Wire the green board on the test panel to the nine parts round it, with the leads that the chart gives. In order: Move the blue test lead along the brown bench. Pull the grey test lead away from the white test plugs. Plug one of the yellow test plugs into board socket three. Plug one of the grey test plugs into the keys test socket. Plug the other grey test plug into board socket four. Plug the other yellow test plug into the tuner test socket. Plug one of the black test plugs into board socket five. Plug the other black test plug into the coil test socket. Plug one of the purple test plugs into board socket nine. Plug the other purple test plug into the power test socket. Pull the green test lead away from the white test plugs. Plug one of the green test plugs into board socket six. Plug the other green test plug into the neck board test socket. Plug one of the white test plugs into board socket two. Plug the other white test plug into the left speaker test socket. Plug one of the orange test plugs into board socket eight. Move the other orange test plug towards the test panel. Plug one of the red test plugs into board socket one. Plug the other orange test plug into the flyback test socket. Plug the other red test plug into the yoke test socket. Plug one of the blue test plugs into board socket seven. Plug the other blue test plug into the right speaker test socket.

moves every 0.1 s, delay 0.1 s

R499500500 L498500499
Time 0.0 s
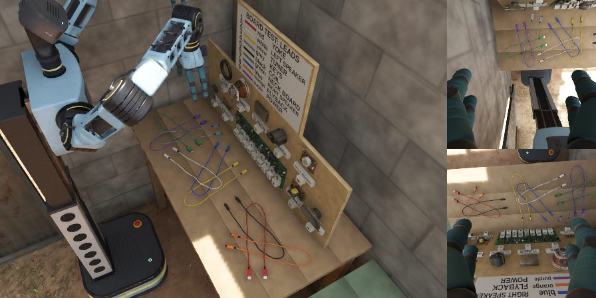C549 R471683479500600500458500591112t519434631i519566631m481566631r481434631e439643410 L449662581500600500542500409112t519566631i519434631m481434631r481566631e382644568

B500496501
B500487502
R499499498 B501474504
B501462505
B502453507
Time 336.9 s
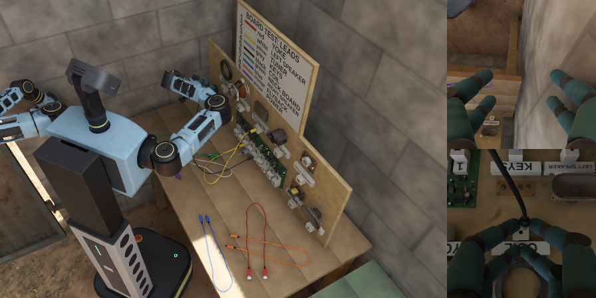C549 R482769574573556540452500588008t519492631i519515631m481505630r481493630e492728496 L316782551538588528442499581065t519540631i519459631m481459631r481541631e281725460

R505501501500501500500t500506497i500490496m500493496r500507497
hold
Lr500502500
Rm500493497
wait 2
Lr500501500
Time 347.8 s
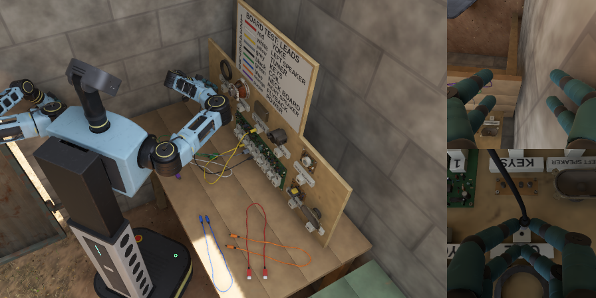C549 R484769576573556538453500588008t519492631i519515631m481505630r481493630e492728495 L316782551538588528442499581065t519540631i519459631m481459631r481540631e281725460

R509494502
R511493502499498502500
R511494502 Lr500502500
R510495502
R507497501500499501500
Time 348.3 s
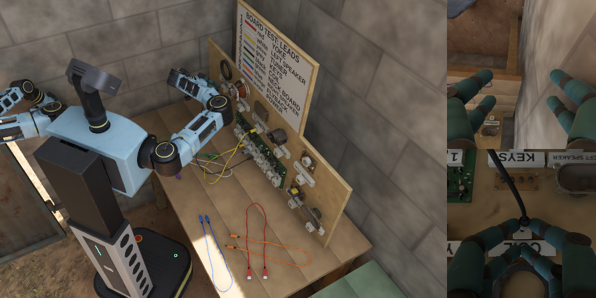C549 R487768577571558540451500587008t519492631i519515631m481505630r481493630e493727494 L316782551538588528442499581065t519540631i519459631m481459631r481541631e281725460

R504498500
hold
hold
hold
hold
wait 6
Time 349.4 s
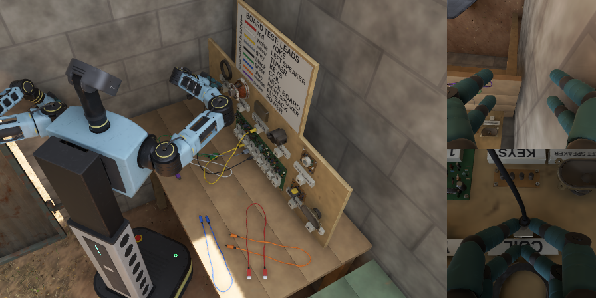C549 R489767577571558540451500587008t519492631i519515631m481505630r481493630e494727493 L316782551538588528442499581065t519540631i519459631m481459631r481541631e281725460

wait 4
R502499500
R504500501
R505500502 Lr500501500
R505500501
R504499501
R503499500
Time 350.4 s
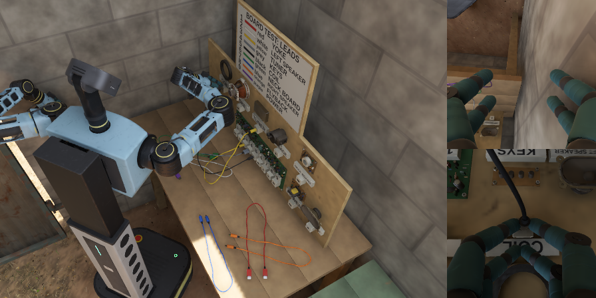C549 R490767578571558540451500587008t519492631i519515631m481505630r481493630e494727493 L316782551538588528442499581065t519540631i519459631m481459631r481541631e281725460

R502499500
R502500500
hold
hold
R502500500
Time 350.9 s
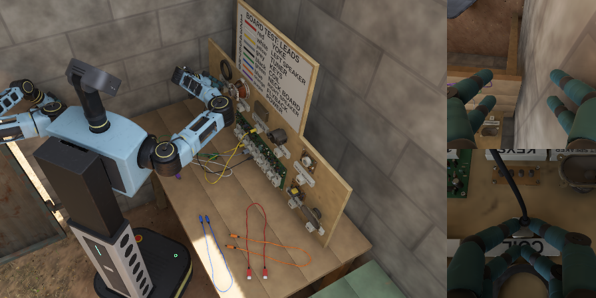C549 R491767578571558540451500587008t519492631i519515631m481505630r481493630e495727493 L316782551538588528442499582065t519540631i519459631m481459631r481541631e281725460

Rt500507497i500488496m500490496r500509496
Rt500509497i500486495m500489495r500511495
R502500500t500510496i500484494m500487493r500513494
R503500500t500511495i500482493m500485492r500515493
Rt500512494i500481492m500484491r500516492
Ri500480491m500483490r500517491
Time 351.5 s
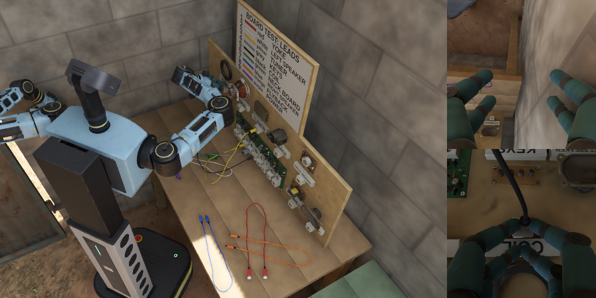C549 R491767578571558540451500587007t519492631i519515631m481504630r481493630e494727493 L316782551538588528442499582065t519540631i519459631m481459631r481541631e281725461

R503500500
hold
hold
R501500499t500506498i500489496m500491496r500509496
R500500498t499500500i500500501m500501500r500501500
Rt500498500i500502500m500502500r500498500
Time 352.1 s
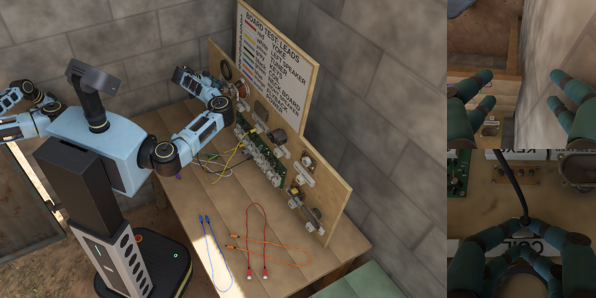C549 R491767579570558540451500587007t519492631i519515631m481504630r481493630e495727493 L316782551538588528442499582065t519540631i519459631m481459631r481541631e281725461

Rt500496500i500504500m500504500r500496500
R499501499501501499500t500492500i500507499m500510500r500492500
R498501500501501498500i500503499m500510500r500492500
R498502500502502497500t500495500i500499499
R498502501502502496500i500497500
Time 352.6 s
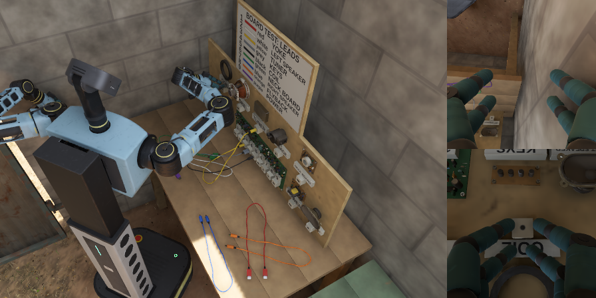C549 R491768579572557540451500587021t519484631i519521631m481514631r481485631e494728493 L316782551538588528442499581065t519540631i519459631m481459631r481541631e281725460

Rt500499500i500497500m500502500
hold
hold
Rr500499500
hold
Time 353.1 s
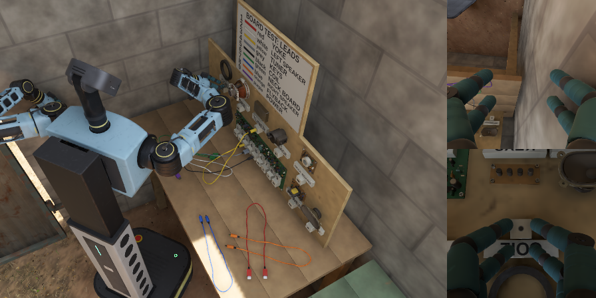C549 R490768579574554540453500588019t519483631i519518631m481517631r481483631e493728495 L316782551538588528442499581065t519540631i519459631m481459631r481541631e281725460

hold
R498502496499500502500t500494500i500505500m500506500r500494500e501498499
R494506493498499504500e503497497
R489513487495498509500i500505500
R483520482493496513500
R477526476490495517500
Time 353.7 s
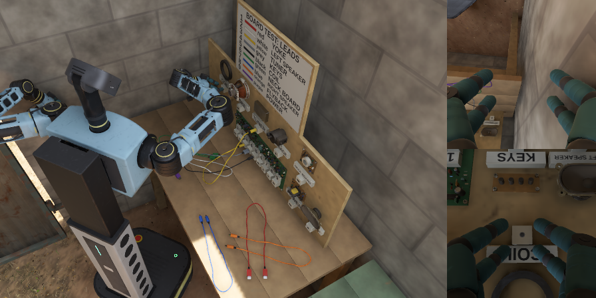C549 R488771577570559539451500587029t519477631i519522631m481522631r481477631e493728494 L316782551538588528442499581065t519540631i519459631m481459631r481541631e281725460

R473531472488493520500
R470534470486493521500
R469536469486493522500
R468537469485493522500
R468537470485493522500
